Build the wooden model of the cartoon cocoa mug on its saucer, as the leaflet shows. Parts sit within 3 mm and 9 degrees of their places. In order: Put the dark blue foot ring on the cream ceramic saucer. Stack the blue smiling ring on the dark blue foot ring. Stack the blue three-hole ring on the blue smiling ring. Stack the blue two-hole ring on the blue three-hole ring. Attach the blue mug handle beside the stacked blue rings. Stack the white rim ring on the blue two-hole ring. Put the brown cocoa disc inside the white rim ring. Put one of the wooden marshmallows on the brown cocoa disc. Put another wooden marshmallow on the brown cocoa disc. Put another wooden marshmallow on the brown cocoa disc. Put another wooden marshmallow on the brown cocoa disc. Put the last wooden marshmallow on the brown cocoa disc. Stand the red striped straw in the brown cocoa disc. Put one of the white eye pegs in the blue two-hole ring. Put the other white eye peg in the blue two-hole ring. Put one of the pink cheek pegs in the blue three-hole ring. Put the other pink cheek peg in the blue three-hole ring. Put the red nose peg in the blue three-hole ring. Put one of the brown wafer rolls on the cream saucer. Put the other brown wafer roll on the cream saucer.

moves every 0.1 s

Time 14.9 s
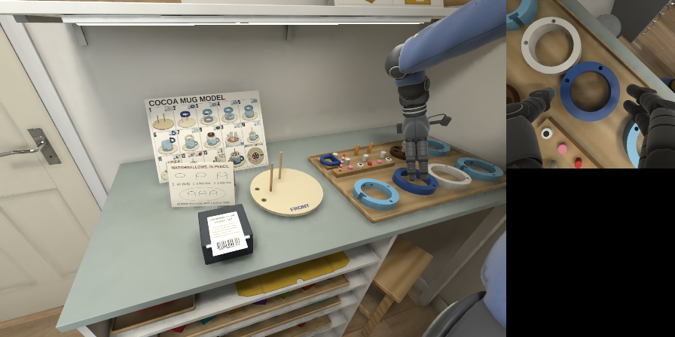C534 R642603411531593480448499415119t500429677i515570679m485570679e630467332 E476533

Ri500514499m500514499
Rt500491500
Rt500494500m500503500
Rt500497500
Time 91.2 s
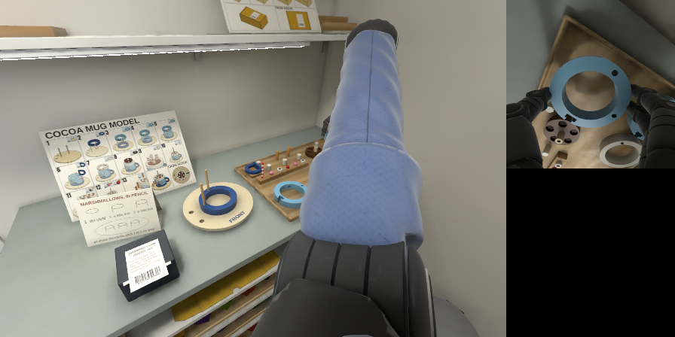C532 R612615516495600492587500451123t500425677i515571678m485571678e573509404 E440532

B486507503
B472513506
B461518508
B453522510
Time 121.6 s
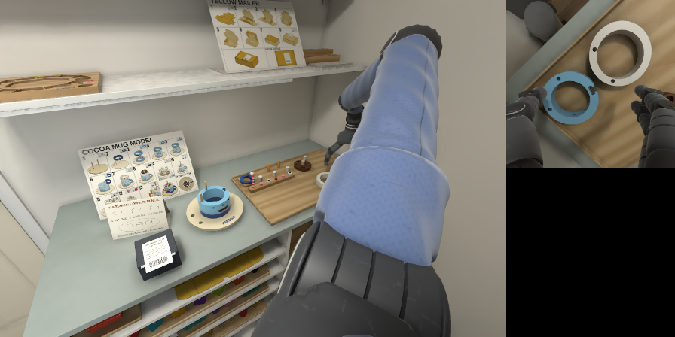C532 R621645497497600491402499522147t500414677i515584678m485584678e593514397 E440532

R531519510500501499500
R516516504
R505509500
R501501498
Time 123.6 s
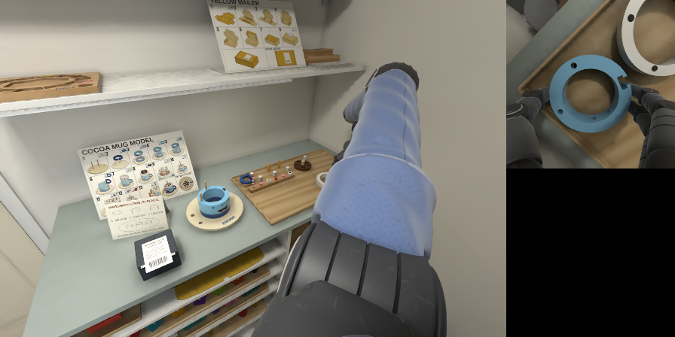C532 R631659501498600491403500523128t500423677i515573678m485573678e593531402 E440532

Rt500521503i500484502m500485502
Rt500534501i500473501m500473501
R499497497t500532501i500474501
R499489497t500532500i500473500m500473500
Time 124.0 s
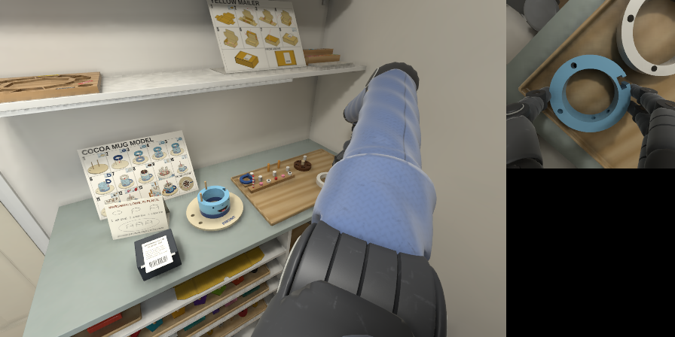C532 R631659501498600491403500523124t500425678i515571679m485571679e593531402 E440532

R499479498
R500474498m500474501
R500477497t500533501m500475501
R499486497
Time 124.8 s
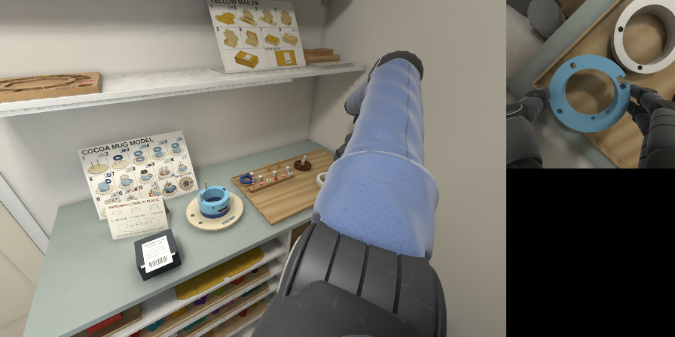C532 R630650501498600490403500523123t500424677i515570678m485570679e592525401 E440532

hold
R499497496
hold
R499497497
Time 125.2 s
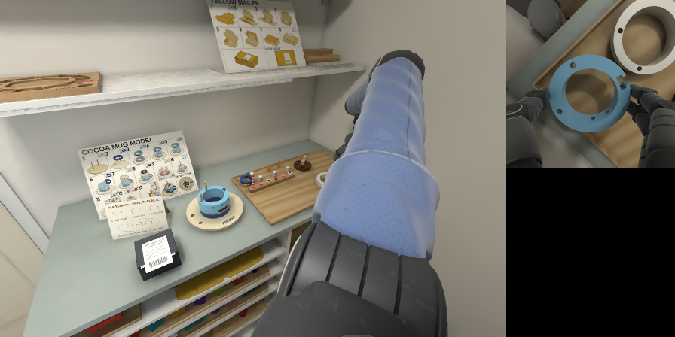C532 R630649501498600491403500523123t500424677i515570678m485570679e592524401 E440532

hold
hold
hold
R499488496501496500500
R498478494501490501500
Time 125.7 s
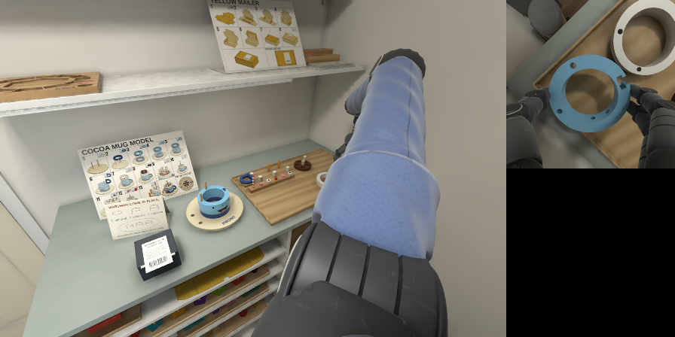C532 R630648500498600491402500520123t500424677i515570678m485570679e593522400 E440532

R497471490502480502500e494478496
R495473486502470502500e493472492
R495475484503464502500
R495480484503463502500
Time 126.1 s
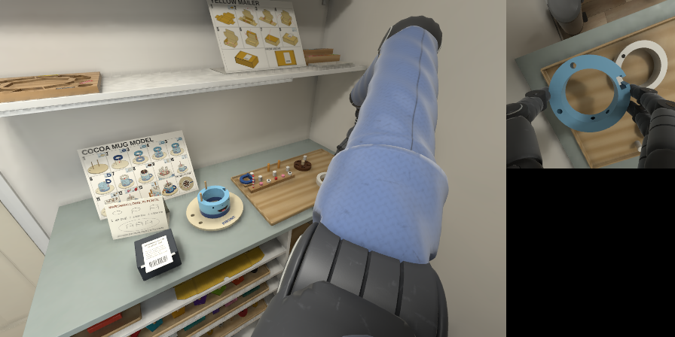C532 R628638496499600493401498487123t500424677i515570678m485570679e591506394 E440532

R495485483503462502500
R495486483503461502500
R496487483503462501500
R495488483502463500500
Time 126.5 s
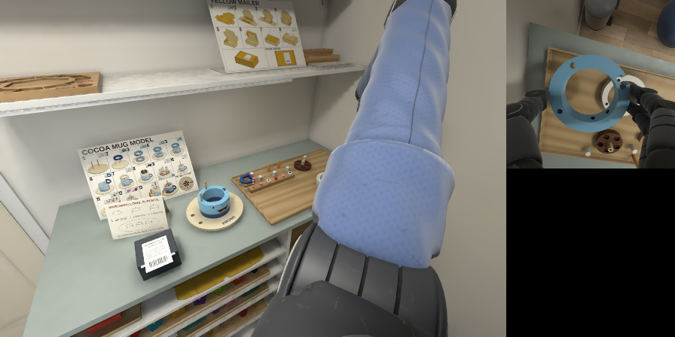C532 R626632490499600496425497434123t500424677i515570678m485570679e587492389 E440532

R494489482502462500500
R495490483502461500500
R495491483502461501500
R496492483502462500500
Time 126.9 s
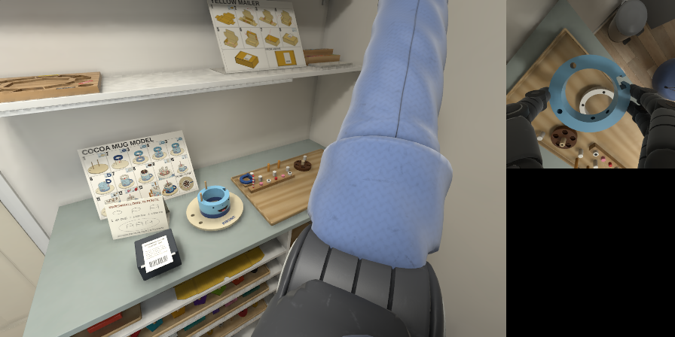C532 R624629483501600499474500403123t500424677i515570678m485570679e579483387 E440532

R496493483502462499500
R495493482502462499500e478495506
R495494482502462499500e478497507
R496494483501462498500e479499507
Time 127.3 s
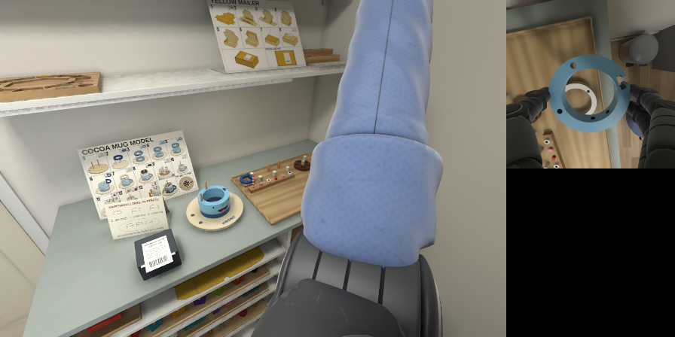C532 R621626475502600503538503408123t500424677i515570678m485570679e568476386 E440532

R495496483501461498500e480501508
R496496483501462498500
R496497483501465498500
R496498485501469498500
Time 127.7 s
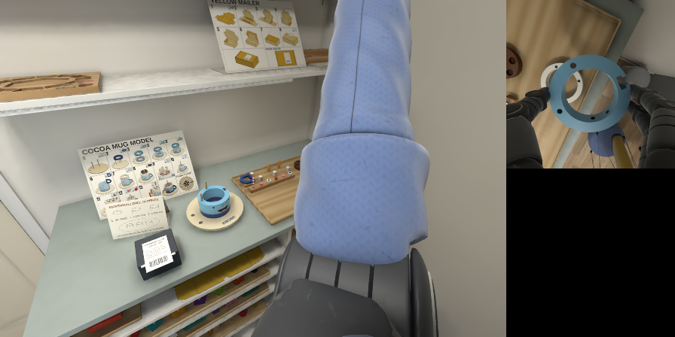C532 R619626468502600506582502443123t500424677i515570678m485570679e557473388 E440532

R497498489501476498500
R498498492500484499500
R500498495500493500500
hold
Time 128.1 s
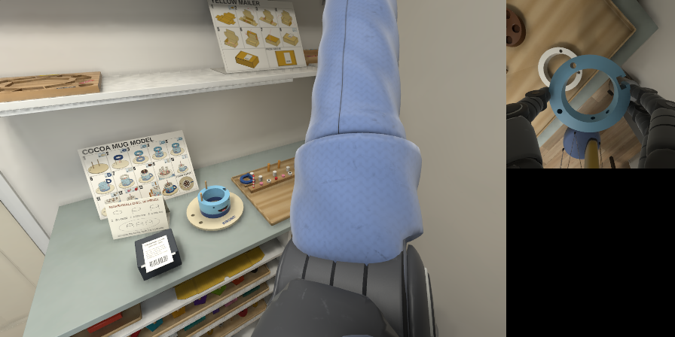C532 R618625465503600508594500466123t500424677i515570678m485570679e552473389 E440532

R501498498500500500500
R500498498
hold
B499505507
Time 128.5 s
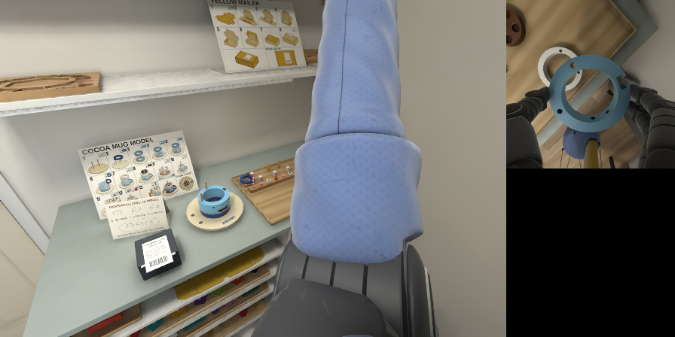C532 R618626465503600508594500467123t500424677i515570678m485570679e551473389 E440532

B498513519
B497522533
B496530545
B494538556
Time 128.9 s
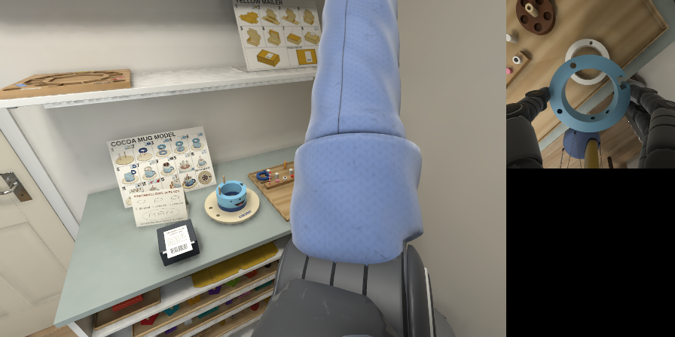C532 R617626464502600508594501467123t500424677i515570678m485570679e546472386 E440532

B493543564
B492547571
B492549574
B492550575
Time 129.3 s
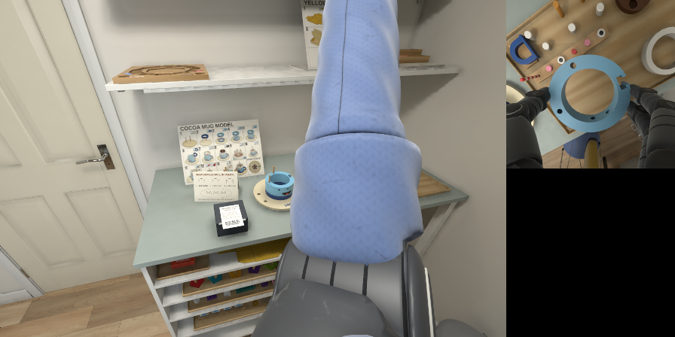C532 R618625465503600508594500466123t500424677i515570678m485570679e551473388 E440532

B492548572
B493545569
B494540560
B495533549
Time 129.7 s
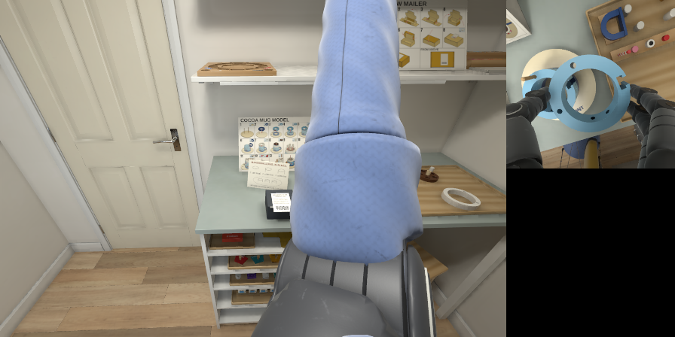C532 R619625465503600508594500466123t500424677i515570678m485570679e553473390 E440532

B496525539
B498517526
B499508511
hold
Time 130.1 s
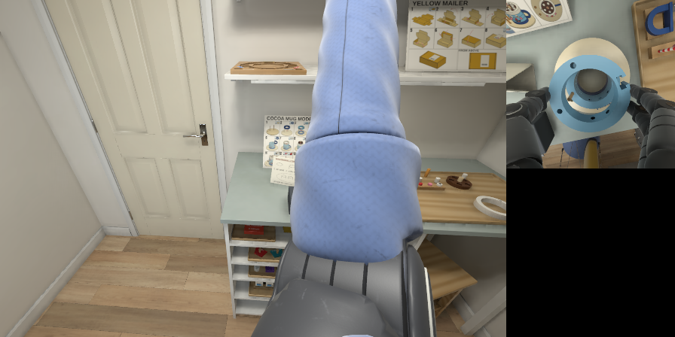C532 R619625466503600508594500466123t500424677i515570678m485570679e553474390 E440532

hold
hold
hold
R503496496 B500500500
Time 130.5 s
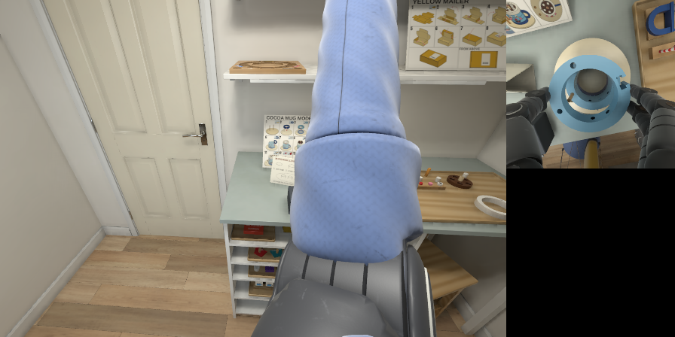C532 R618626465503600508594500466123t500424677i515570678m485570679e551473389 E440532

R508498497500501500500
R507500498
hold
hold
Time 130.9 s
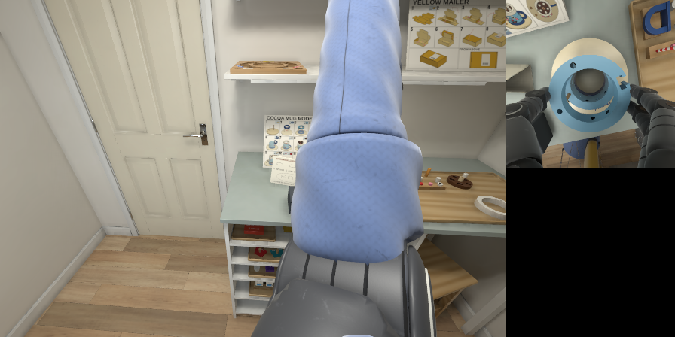C532 R621626465503600507594500466123t500424677i515570678m485570679e553474389 E440532

hold
hold
hold
hold
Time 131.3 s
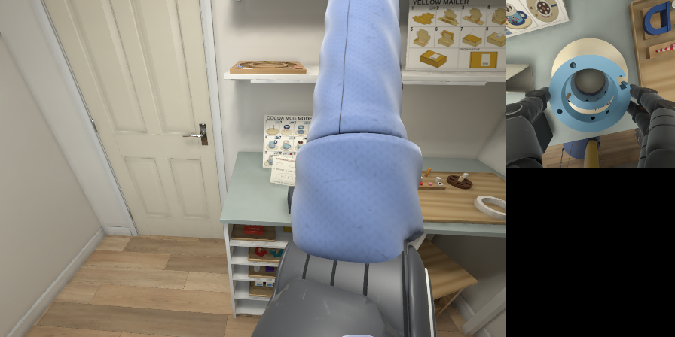C532 R620626465503600508594500466123t500424677i515570678m485570679e553474389 E440532

R501499500
hold
hold
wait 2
R500499499
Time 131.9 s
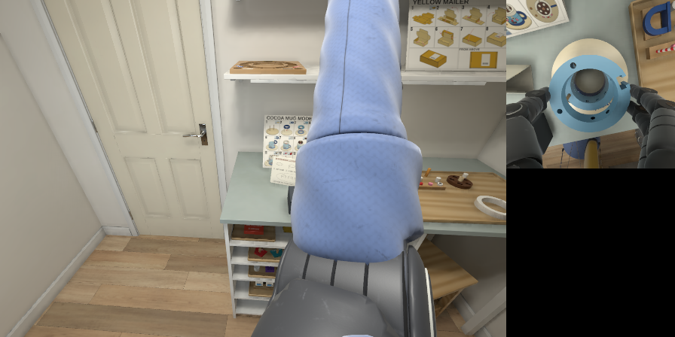C532 R621626465503600508594500466123t500424677i515570678m485570679e553474389 E440532

R501500499
R501501499501499499500
R500502500
R500502500
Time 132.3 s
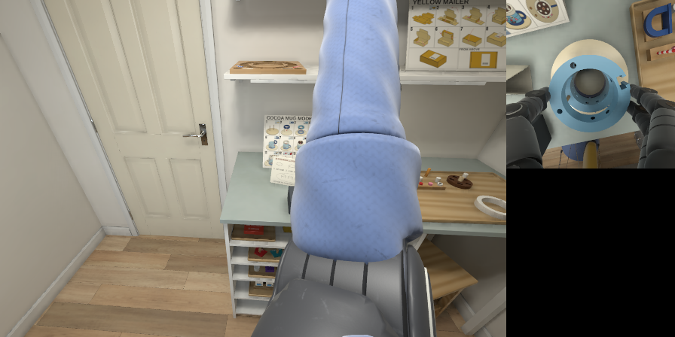C532 R620628466503600508594500467123t500424677i515570678m485570679e553475390 E440532

R501502499
R501503498
R500503498
R500501498
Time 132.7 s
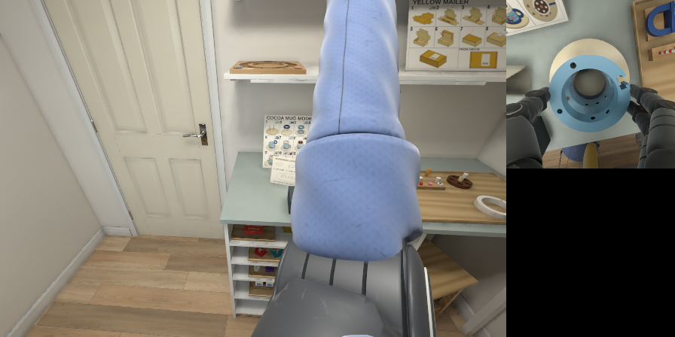C532 R621630466503600508594500466123t500424677i515570678m485570679e553476391 E440532

hold
hold
R500508498
R500518498
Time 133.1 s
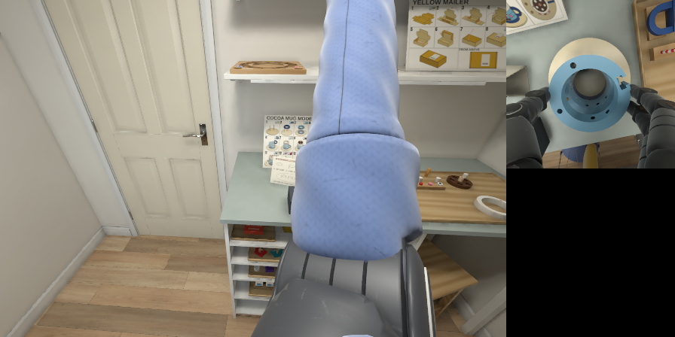C532 R621632466504600508594499466123t500424677i515570678m485570679e553477392 E440532

R500520498
R500515498
R500506498
hold
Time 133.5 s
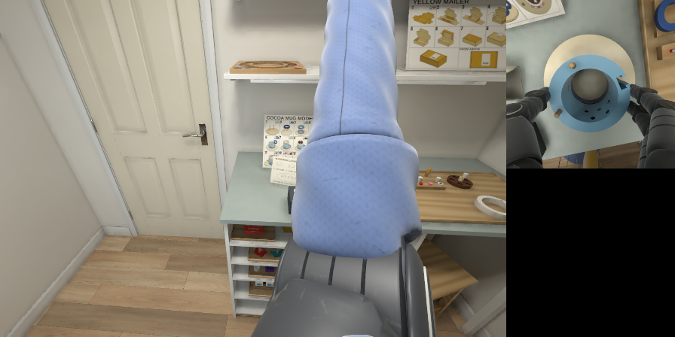C532 R621638466503600508594500466123t500424677i515570678m485570679e555480393 E440532

hold
R500499498t500525502i500481501m500482501
Rt500509502i500494501m500494501
Rt500499500i500501500m500501500
Rt500498500i500502500m500502500
Rt500497500i500503500m500503500
Rt500497500i500504500m500504500
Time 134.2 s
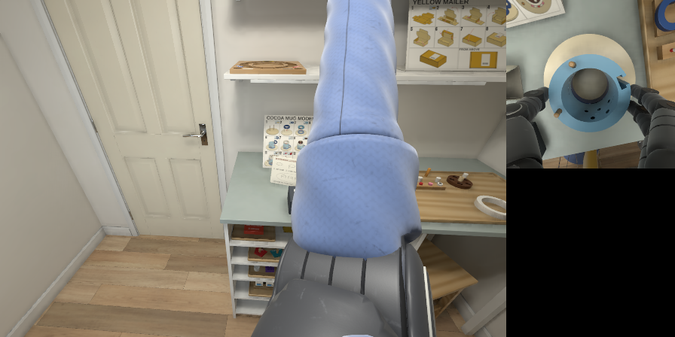C532 R621638466503600508594500466130t500421677i515574678m485573678e555481394 E440532

Rt500495500i500507500m500507500
Rt500497500
Rt500499500
hold
R501496499t500501500m500501500
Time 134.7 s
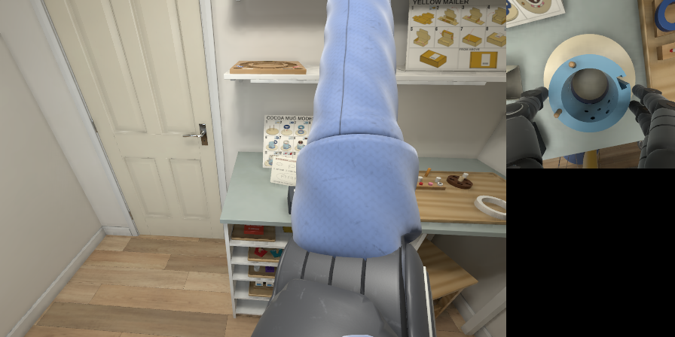C532 R621638466503600508594500466140t500417677i515580678m485580678e555481394 E440532

R501487499
R500477499
R500472498
R500475498
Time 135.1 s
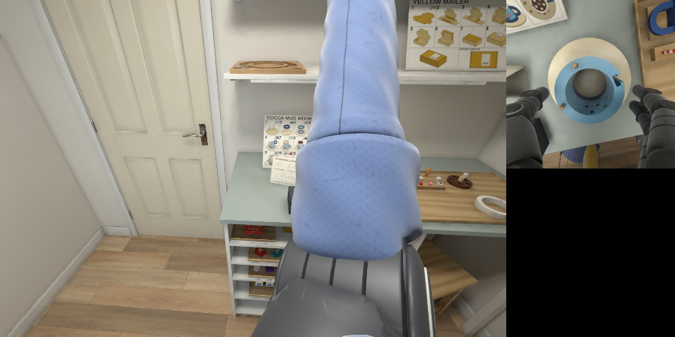C532 R621631466504600509594500466140t500418677i515580678m485580678e553476391 E440532

R501485499
hold
R501499499
hold
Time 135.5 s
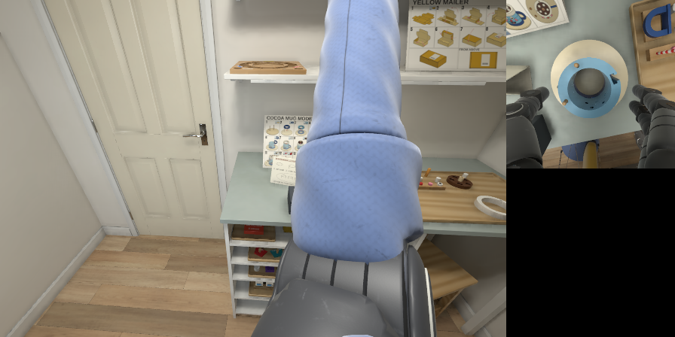C532 R621627466503600508594499466140t500418677i515580678m485580678e553475390 E440532

B500500499
B502500489
B505500472
B507500458
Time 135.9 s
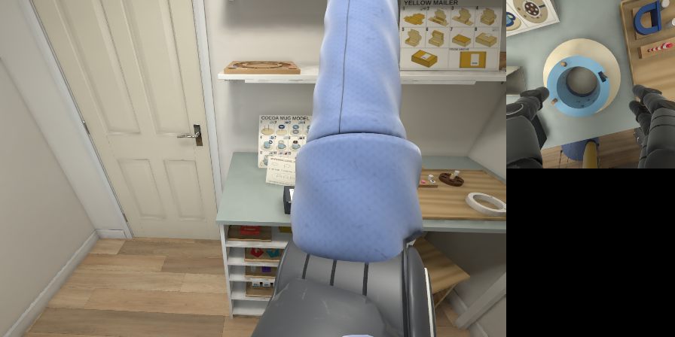C532 R621627466504600508594499466140t500418677i515580678m485580678e553474390 E440532

B507500456
B505500465
B502500482
hold
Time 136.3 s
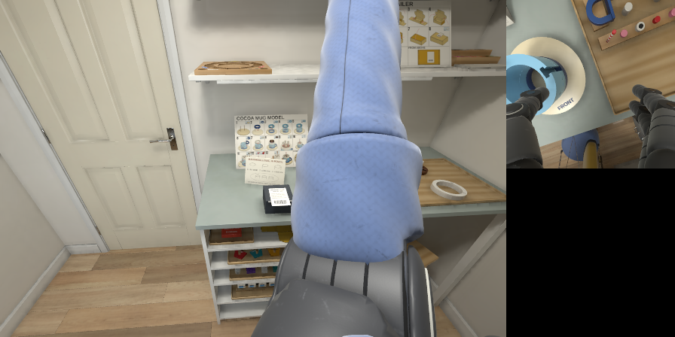C532 R620627466503600508594500467140t500418677i515580678m485580678e553474390 E440532

hold
hold
hold
R503499495501506501500t500504500i500497500m500498500
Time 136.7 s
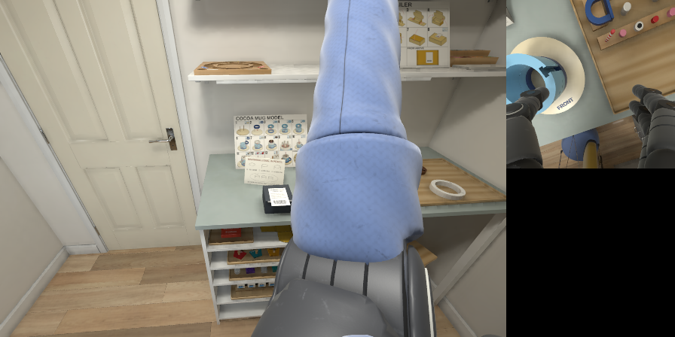C532 R621627466504600508594499466140t500418677i515580678m485580678e553474390 E440532

R505498491501513501500t500512500i500488500m500489500
R507497487501522502500
R508498485502531502500t500509500i500489500m500489500
R509500486502536503500t500505500i500488500m500489500
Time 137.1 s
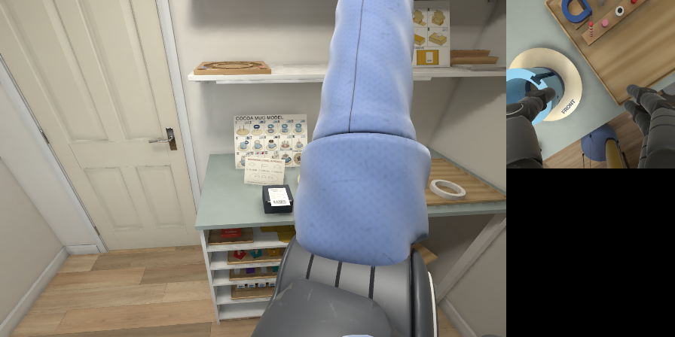C532 R624627462504599509579503439117t500430677i515568678m485570678e559471385 E440532

R510500488502537503500t500504500i500488500m500489500
R510500491502538503500t500505500i500488500m500489500
R510500493503538503500t500507500i500495500m500490500e524503493
R509501496503538503500t500508500i500496500m500496500e524505494
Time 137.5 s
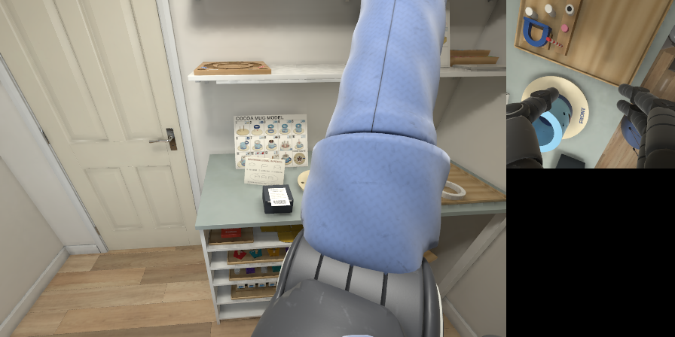C532 R628628458504599510532509406098t500435677i515555678m485557678e569468379 E440532

R509501499502537503500t500509500m500496500
R509502503502538503500t500500501i500497500
R509503506503538503500t500509500i500489499m500489499
R508503509503538503500t500502500i500499500m500499500
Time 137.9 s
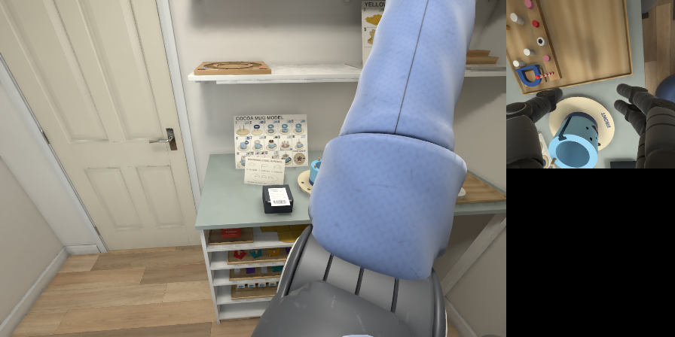C532 R632629460505599511475512404087t500442677i515551678m485552678e580469375 E440532

R507502512503537503500t500503499
R507503515503537503500t500500499
R507505518504538504500
R506505521504538504500
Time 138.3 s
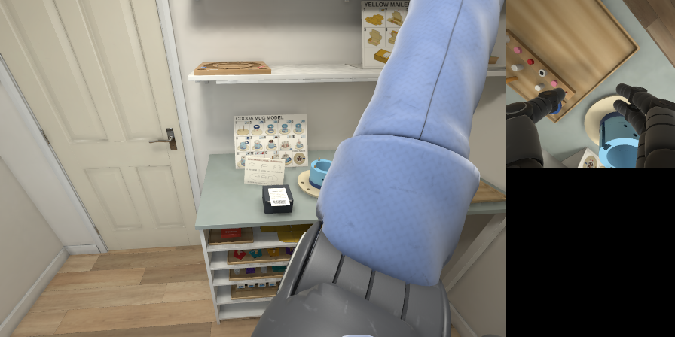C532 R635632467506599512427513433084t500446676i515552678m485552678e591475373 E440532

R506505524504538504500i500501500e520528511
R506506527503537503500e517532514
R506507530503538503500e518536516
R504508533504538504500e517540518
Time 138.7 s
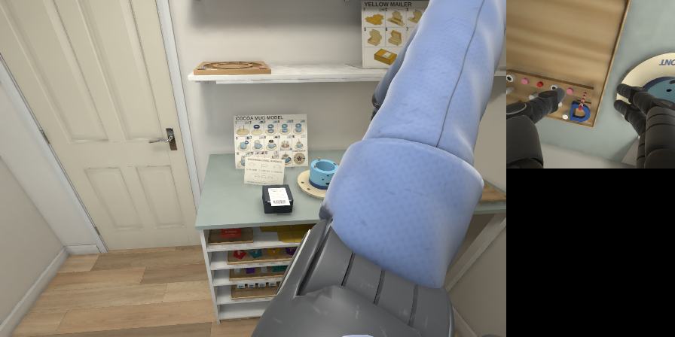C532 R638635479507599513402509485084t500446676i515553678m485552678e600485376 E440532

R505509535505537504500
R504512539505537504500
R504513541504537504500
R503517541504535504500
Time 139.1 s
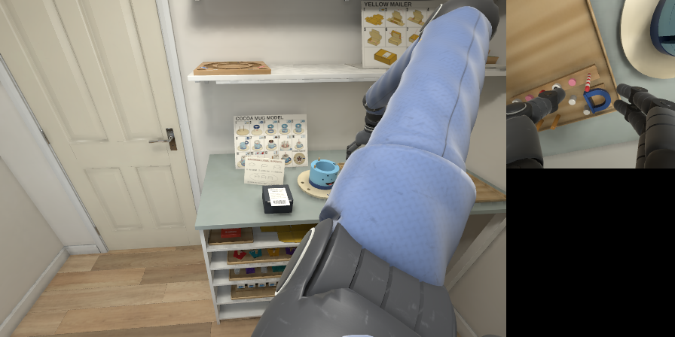C532 R640640497508599514409501541084t500446676i515553678m485552678e605503384 E440532

R503520537504531503500
R502520525503520502500
R500516513502511501500
R500508504
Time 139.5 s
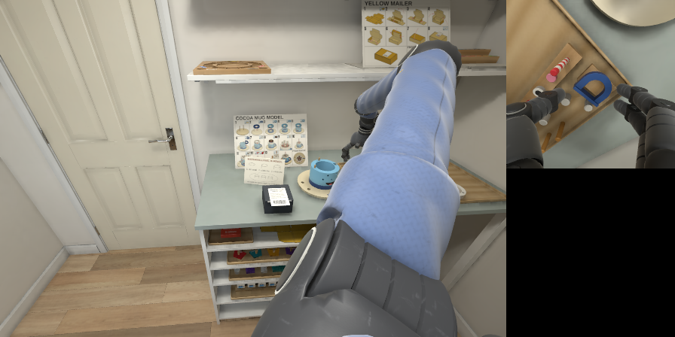C532 R641649508508599514426496567084t500446676i515553678m485552678e604520392 E440532

hold
hold
hold
hold
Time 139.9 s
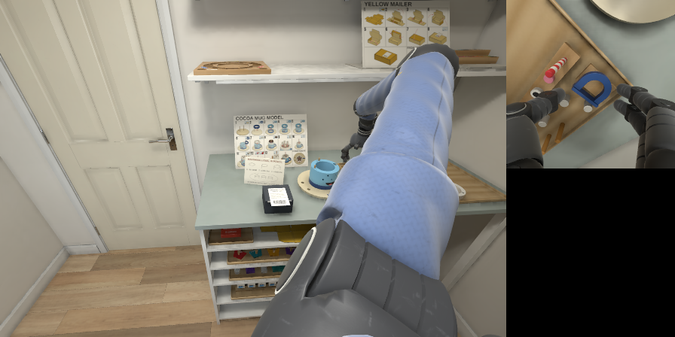C532 R641650509508599515428496569084t500446676i515553678m485552678e604521392 E440532

hold
R500499499
hold
R500498499
hold
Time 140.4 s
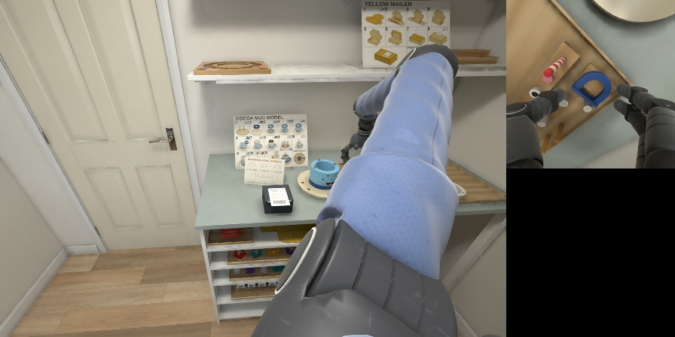C532 R641650509509598515427496569084t500446676i515553678m485552678e604521392 E440532

hold
R501507500
R502515501
R501517501500501499500
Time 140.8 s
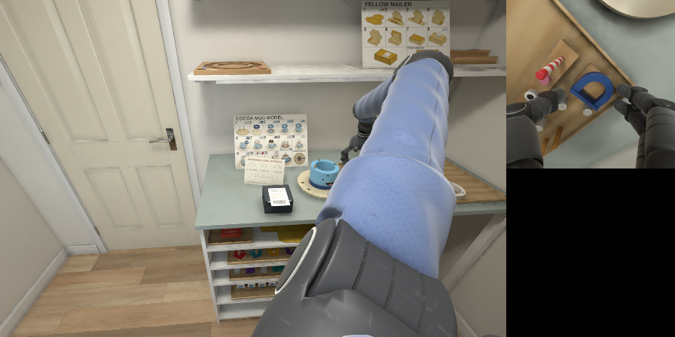C532 R642655510509599515428496569084t500446676i515553678m485552678e604524394 E440532

R500513499
R500505498
hold
R499498498
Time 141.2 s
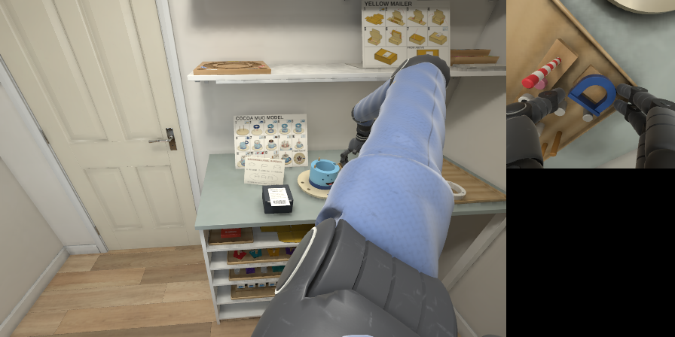C532 R642657510510598515428497569084t500446676i515553678m485552678e604526394 E440532

hold
hold
hold
Rt500509501i500492500m500492500
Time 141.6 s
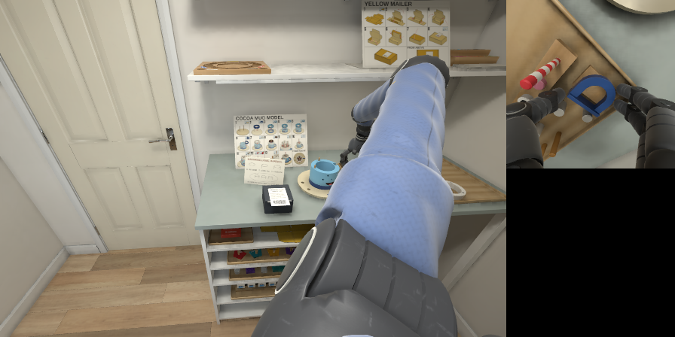C532 R642658510510598515428497569084t500446676i515553678m485552678e604527395 E440532

Rt500502501i500499500m500499500
Rt500506500i500495500m500496500
Rt500501500i500499500m500499500
Rt500506499i500495499m500495499
Rt500510499i500492499m500492499
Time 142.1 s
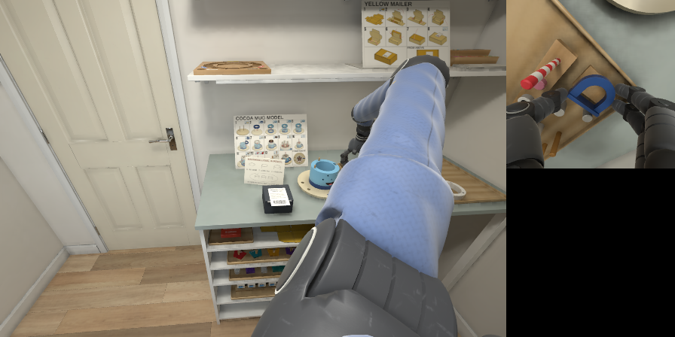C532 R642658510510598515428497569076t500450677i515549678m485549678e604527395 E440532

Rt500513498i500490499m500490499
hold
R500493498t500513498i500489499m500490499
R500485498
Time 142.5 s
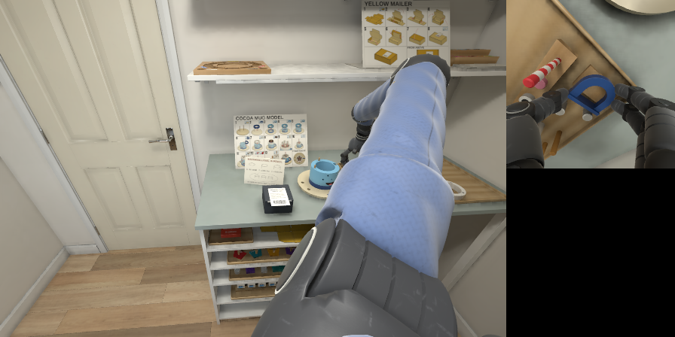C532 R642657510510598515428497569073t500452676i515548678m485547678e604526394 E440532

R500479498
R500477498t500513499i500486499
R500482499m500494500
hold
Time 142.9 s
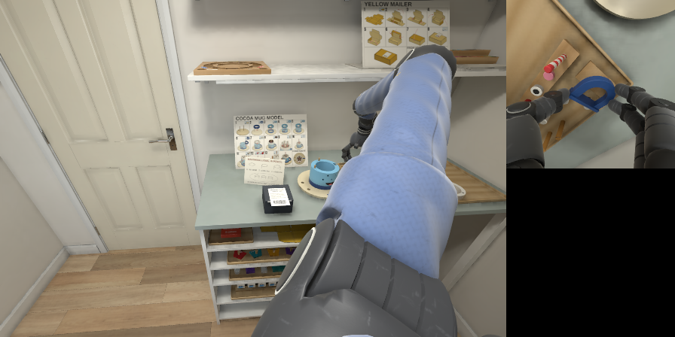C532 R642649510510598515428496569069t500454677i515549678m485542678e604521393 E440532

R500497499
hold
hold
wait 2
R500497498
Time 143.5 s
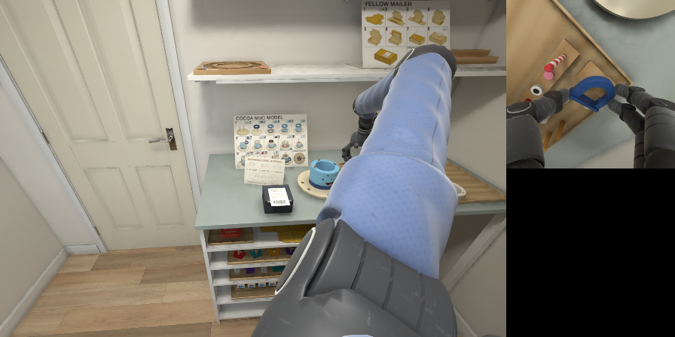C532 R642649510510598515428497569069t500454677i515549678m485542678e604521393 E440532

R500497498
hold
hold
R499488497501496500500
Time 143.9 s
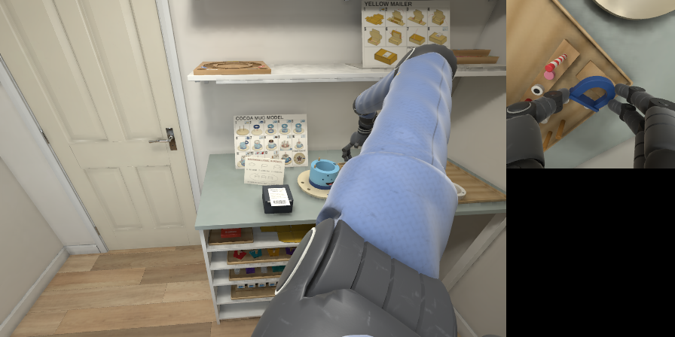C532 R642649510510598515428497569069t500454677i515549678m485542678e604521393 E440532

R498478496503491500500
R496471494506481500500e507477486
R494471491508472499500
R494474489510466497500
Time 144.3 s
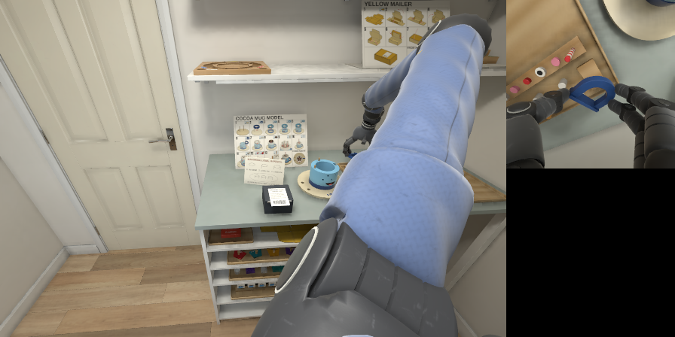C532 R640639508505597524412493547069t500454677i515549678m485542678e607508384 E440532

R494480490512464496500
R494484490513464495500
R493487490513465493500
R492488490515466491500
